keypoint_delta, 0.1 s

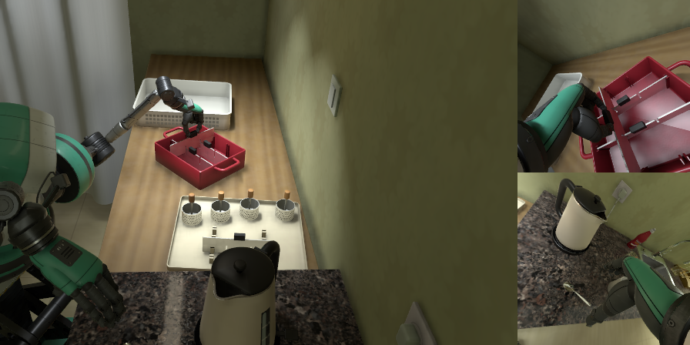R -239 650 529, -1 100 0, 96 0 -29, 96, tips 15 -12 123, 21 106 124, 4 106 125, -13 107 122, -28 104 102. L -167 841 1460, 2 100 1, -67 1 -74, 17, tips 15 -24 124, 15 -66 126, 7 -45 63, -10 -43 56, -22 -41 51. Base. Camera 960, 5 56 82, 100 -8 0

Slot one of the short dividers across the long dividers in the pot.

L500517500510501511490501489t501492498i501508498m500501501r500500500l501500500 B500500500
